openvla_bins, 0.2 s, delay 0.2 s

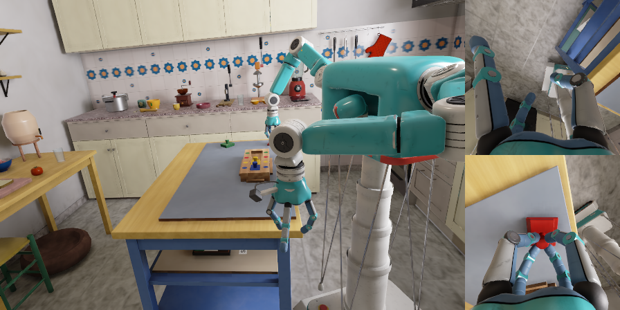R 229 -98 1603, 9 94 34, 32 30 -90, 14, tips 0 -15 121, 14 0 121, 0 13 121, -14 0 121. L 137 165 659, 9 94 33, -93 -4 37, 38, tips 0 25 123, 92 0 112, 0 -26 123, -96 0 109. Base. Camera 518, -9 -94 -34

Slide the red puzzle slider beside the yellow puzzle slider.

117 120 106 127 121 126 0 128 128 128 128 128 128 128 128 128 128 128 128 128 128 128 128 128 128 76 128 128 128 128 128 128 128 128 128 128 128 128 128 128 128
